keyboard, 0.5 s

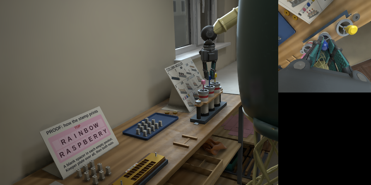R 366 336 1410, 0 100 0, 100 0 5, 18. Camera 558, -2 27 96, 100 8 0

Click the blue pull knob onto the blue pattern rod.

> d1 f3 z12
